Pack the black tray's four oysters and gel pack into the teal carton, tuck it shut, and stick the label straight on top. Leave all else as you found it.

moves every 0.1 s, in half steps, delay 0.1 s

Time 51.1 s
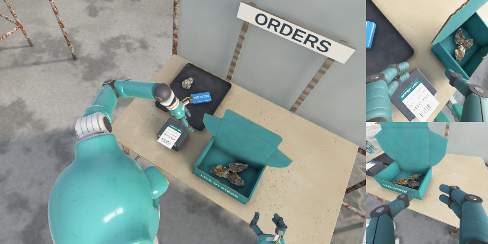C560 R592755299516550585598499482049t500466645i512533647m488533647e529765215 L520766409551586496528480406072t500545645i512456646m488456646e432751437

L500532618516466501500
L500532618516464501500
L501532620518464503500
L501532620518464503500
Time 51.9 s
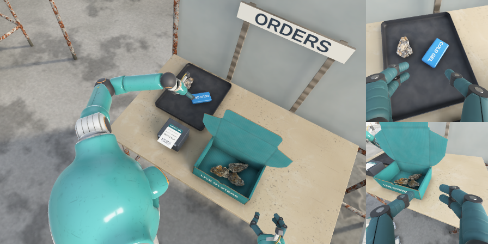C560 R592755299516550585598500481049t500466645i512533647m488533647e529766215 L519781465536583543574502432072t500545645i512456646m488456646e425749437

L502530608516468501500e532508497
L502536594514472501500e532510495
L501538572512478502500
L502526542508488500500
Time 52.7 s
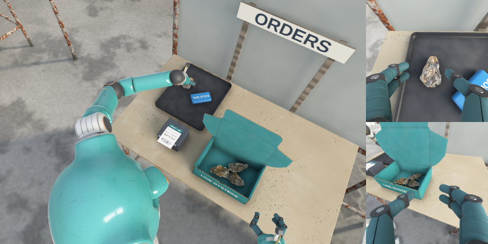C560 R592755299516550585598499481049t500466645i512533647m488533647e529765215 L518790489523577559587511452072t500545645i512456646m488456646e433752436

hold
L502510498500504500500t500496500i500503500m500504500
L504520496500508500500t500495500i500504500
L506532496500510500500t500497500i500503500m500503500
L506538496500512500500t500495500i500504500m500504500
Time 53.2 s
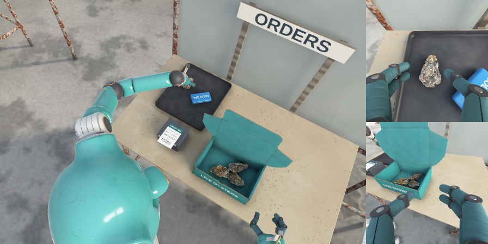C560 R592755299516550585598499481049t500466645i512533647m488533647e529765215 L519792488525577559586511450068t500543645i512458646m488458646e433753436

L504538496500510500500t500497500
L502532498t500495500i500504500m500504500
L502524500500502500500t500489498i500509499m500509499
L502514500t500497500i500502500m500502500
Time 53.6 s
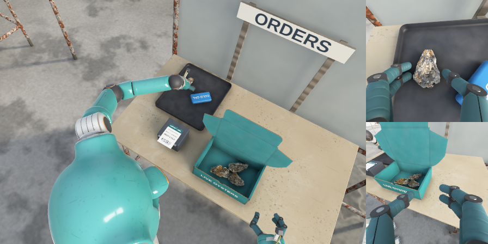C560 R592755299516550585598499481049t500466645i512533647m488533647e529765215 L520800488528577557583511445060t500539645i512461646m488462646e432756434

Lt500502500m500499500
L498504500t500506502
Lt500498501i500504500m500504500
Lt500496501m500505500
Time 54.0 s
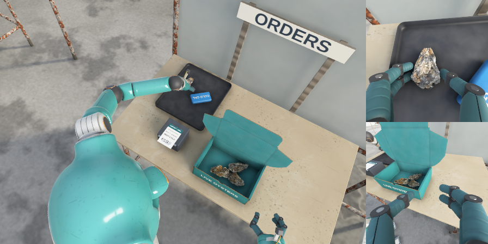C560 R592755299516550585598499482049t500466645i512533647m488533647e529765215 L520801488529577557582511444053t500534645i512464646m488464646e432756433

hold
Lt500495500i500505500m500505500
Lt500495500
Lt500495500i500504500m500505500
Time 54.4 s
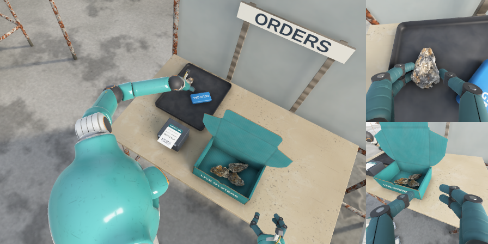C560 R592755299516550585598500481049t500466645i512533647m488533647e529765215 L520801487529577557582510444046t500531646i512469646m488468646e432756433

Lt500499500i500500501
Lt500501500m500505500
hold
Li500501499m500505500
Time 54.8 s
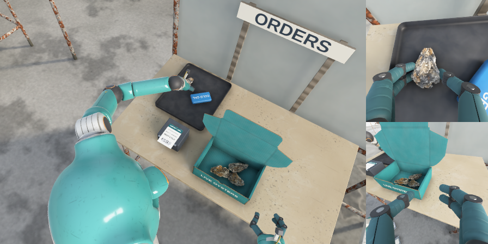C560 R592755299516550585598500482049t500466645i512533647m488533647e529765215 L520801488529577557582511444043t500529646i512469647m488470646e432756433

hold
Lm500505500
Lt500496499i500504499m500502499
Lt500490497i500508498m500507498
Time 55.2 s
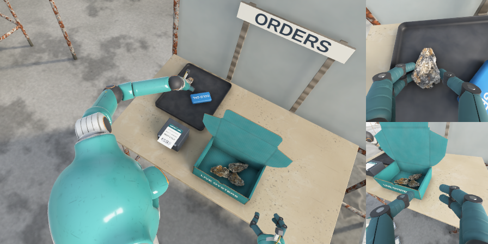C560 R592755299516550585598499482049t500466645i512533647m488533647e529765215 L520801488528577557582511444043t500530646i512470646m488471647e432756434

Lt500484495i500513497m500512497
Lt500484495i500514497m500513497
Lt500486496i500515497m500511498
Li500516496
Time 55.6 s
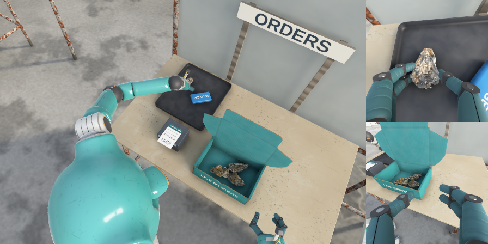C560 R592755299516550585598499481049t500466645i512533647m488533647e529765215 L520802488528577557582511444036t500525644i512470646m488474645e432756434

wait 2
L500500498
L500490496
L500470492e494484510
L499450484500504500500t500491498i500512498m500503500
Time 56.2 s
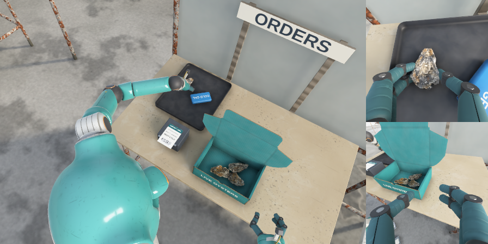C560 R592755299516550585598500481049t500466645i512533647m488533647e529765215 L520801487528577557582511444035t500526645i512471646m488476645e432756434

L494442458496512502500
L491442432494520504500t500489497i500513497m500505499
L487452407492532508500t500487496i500514497m500506499
L486462387488540510500t500485495i500515496m500508498e464472511
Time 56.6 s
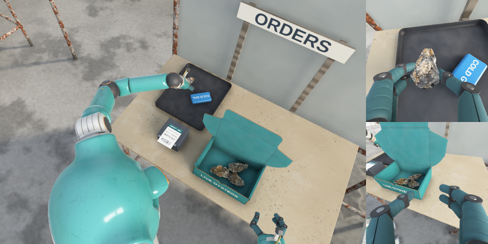C560 R592755300516550585598499482049t500466645i512533647m488533647e529765215 L519789479532579553577511437036t500526645i512471646m488476646e427751436

L487466377486544509500e468472511
L487466375486546509500t500484495i500516496m500508498e478474509
L487470377486546509500e488478508
L489468375486546509500e498480508
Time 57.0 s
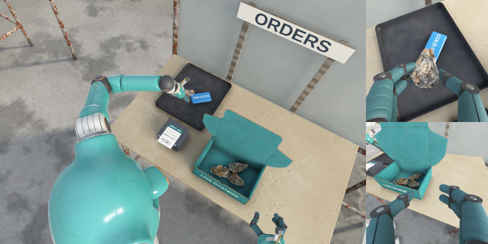C560 R592755299516550585598500482049t500466645i512533647m488533647e529766215 L517782453540585534554508416035t500526645i512471646m488476646e420746438

L489468375486546509500
L489468377488544510500
L491468378488544510500
L495470376486544509500
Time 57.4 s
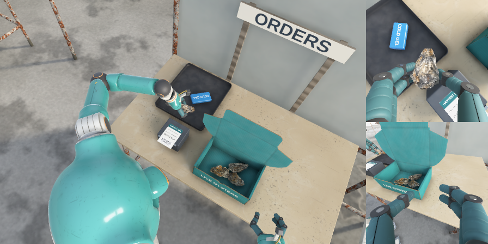C560 R592755300516550585598499482049t500466645i512533647m488533647e529765215 L514774423541591509519501402035t500525645i512471646m488476646e424742440

L514478386490534506500
L540486397494520504500
L569496411500504500500
L593506423504494496500
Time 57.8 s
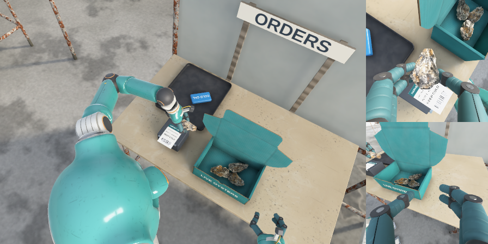C560 R592755300516550585598499481049t500466645i512533647m488533647e529765215 L518770401539592496499496400035t500525645i512471646m488476646e437745440

L605512426506488494500
L609512428508484492500
L607514430508484492500
L600520438506486492500
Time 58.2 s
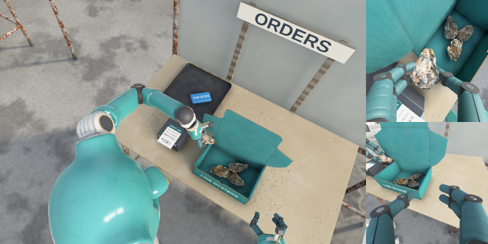C560 R592755300516550585598499481049t500466645i512533647m488533647e529765215 L540772385542591503507501400035t500525645i512471646m488476646e466750430

L584538453504488494500
L563558470504492496500
L542576488e505524474
L526584501500498498500e486528487
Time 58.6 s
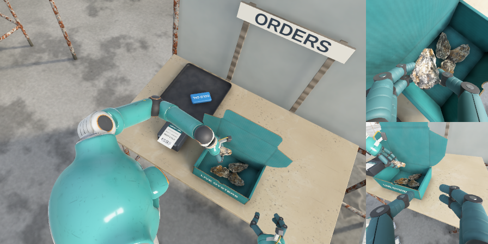C560 R592755299516550585598499481049t500466645i512533647m488533647e529765215 L560782375544589512515505401035t500525645i512471646m488476646e482754416

L514578507e480528493
L508562506t500489497i500513497m500506499
L504538504t500496499i500504499m500502499
L502520500t500501500i500499500m500499500
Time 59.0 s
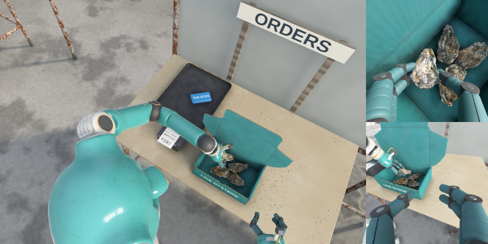C560 R592755300516550585598499481049t500466645i512533647m488533647e529765215 L562796375544589512516505401035t500526645i512471646m488476646e480759414

Lt500502500i500498500m500498500
Lt500503500i500497500m500497500
Lt500504500i500496500m500496500
Lt500508500i500494500m500490500
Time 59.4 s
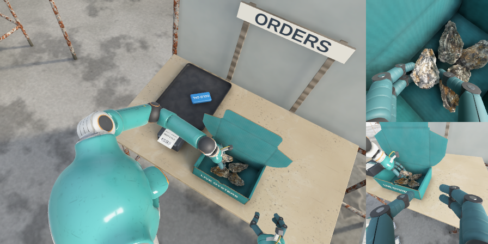C560 R592755299516550585598499481049t500466645i512533647m488533647e529765215 L563799375544589512516505401040t500528645i512469647m488474646e479760414

Lt500507500i500497500
Lt500506500
L498500500t500504500m500498500
L498490500t500503501m500500501
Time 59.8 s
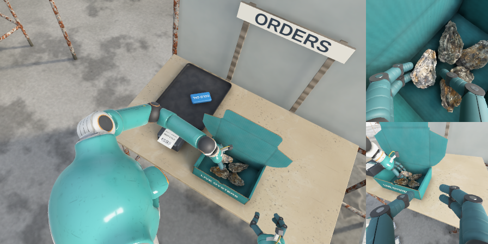C560 R592755299516550585598499481049t500466645i512533647m488533647e529765215 L563799375544589512516505401054t500536645i512465646m488465646e479760414

L494474500
L486446499500502500500
L476424497498504500500t500504500i500495500m500495500e505472520
L458408490494510500500t500506500i500492500m500492500e499468528
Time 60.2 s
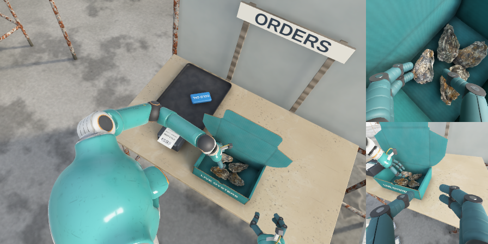C560 R592755299516550585598499481049t500466645i512533647m488533647e529765215 L561793375544589511516505401057t500538646i512465646m488465647e479758415

L441406482492520500500i500493500e491472532
L427416477488528500500e479478535
L419428481486530501500
L420450507488522502500
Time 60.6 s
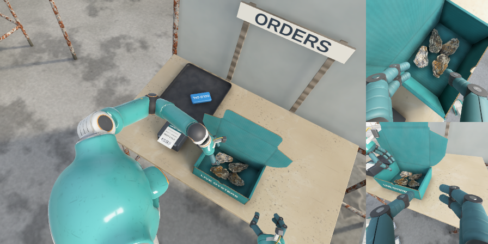C560 R592755299516550585598500482049t500466645i512533647m488533647e529766215 L547771371546589497500497400069t500544646i512458647m488457647e475751424

L426474541
L435498576498494502500
L440512598500484504500
L442520606502480504500
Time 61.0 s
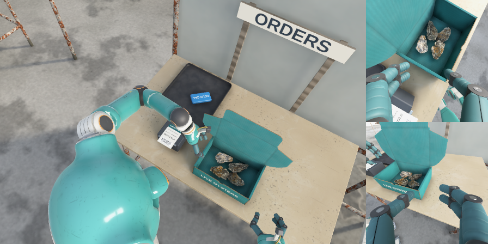C560 R592755299516550585598499482049t500466645i512533647m488533647e529766215 L533766379546589492495493400070t500544646i512457646m488457647e462751431

L444520610504478502500
L444520610504478502500
L446522610504478502500
L462524611504482500500
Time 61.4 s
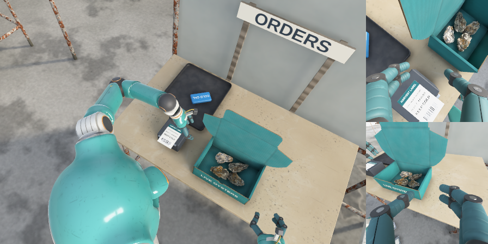C560 R592755299516550585598499482049t500466645i512533647m488533647e529766215 L521771402545590500511495401070t500544646i512457646m488457647e437747439

L484524607506486498500
L514526607508492494500
L540528606510496490500
L556530606511498486500
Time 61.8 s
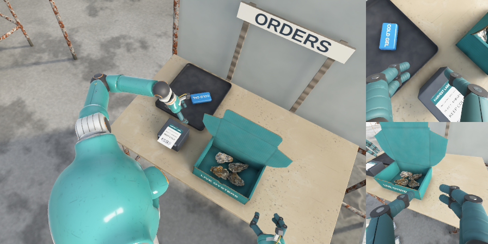C560 R592755299516550585598499482049t500466645i512533647m488533647e529766215 L516776426546589509521499402070t500544646i512457646m488457647e420744439

L562530604511500486500
L564530604513502486500e528512497
L564530602513502486500e534512497
L557534592511502486500
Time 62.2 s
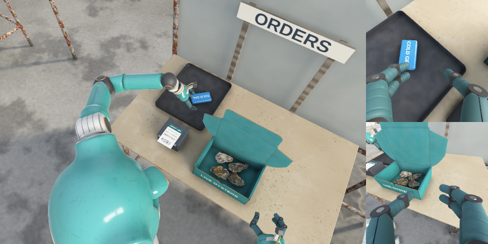C560 R592755299516550585598499481049t500466645i512533647m488533647e529765215 L529782449553583515521504402070t500544646i512457646m488457647e424747438

L547538574508500488500
L534530549506500492500
L521522525504500496500
L510512510
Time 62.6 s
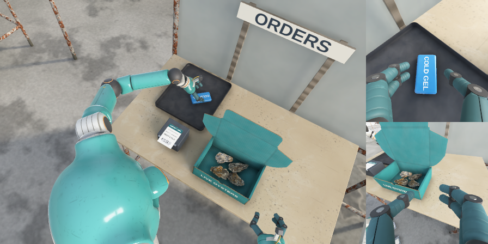C560 R592755300516550585598499481049t500466645i512533647m488533647e529765215 L538789466559578520521509403070t500544646i512457646m488457647e431750437

hold
L502500498
hold
hold
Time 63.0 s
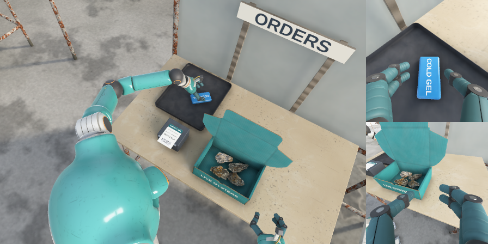C560 R592755299516550585598499481049t500466645i512533647m488533647e529765215 L539791468560577520521510403070t500544646i512457646m488457647e433751437

hold
L500508500
L502518500
L502530500
L502536500502500500500t500497500i500503500m500503500
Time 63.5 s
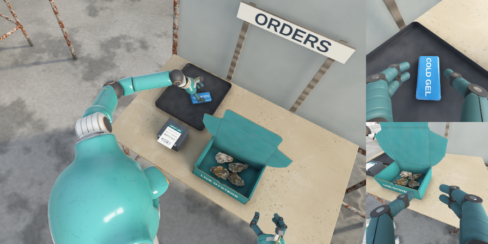C560 R592755299516550585598499481049t500466645i512533647m488533647e529765215 L540794468560577520521510403070t500544646i512457646m488457647e433753436

L502538500m500502500
L502532500m500503500
L500522500t500497500i500502500
L500514500t500494499i500505500m500505499
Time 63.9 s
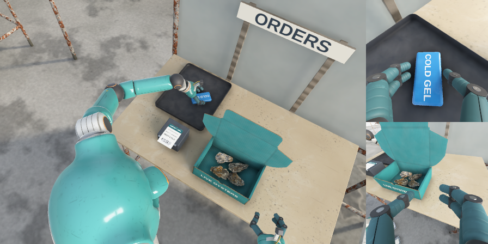C560 R592755299516550585598499481049t500466645i512533647m488533647e529765215 L540800468560577521521510403065t500541646i512460646m488459647e434755434

Lt500499500i500501500m500501500
L498506500500500500500
L498506502t500502500i500498500
Lt500495500i500505500m500505500
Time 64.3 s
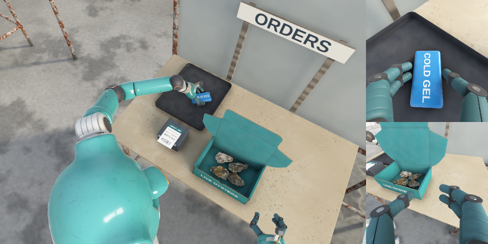C560 R592755299516550585598499481049t500466645i512533647m488533647e529765215 L540801467560577521521510403061t500539645i512462647m488461647e434756434

Lt500495500i500505500m500505500
Lm500505500
Lt500495500i500505500m500505500
Lt500498500i500501500m500502500
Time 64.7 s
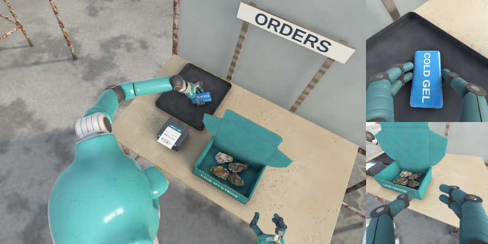C560 R592755299516550585598500481049t500466645i512533647m488533647e529765215 L540801467561577520521510403055t500537646i512466647m488464647e434756434

Lt500495499i500503499m500504499
Lt500491499i500505499m500507499
hold
Lt500490499i500505500m500508499
Lm500509499
Lm500510499
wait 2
L498500502
L498492500
L496474494
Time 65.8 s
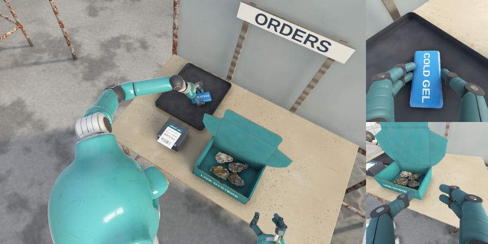C560 R592755299516550585598499481049t500466645i512533647m488533647e529765215 L540801467560577521520510403051t500535646i512469646m488465647e433756434

L495452486
L485442465496502502500
L476438443494502506500
L467444419490502508500e473472513
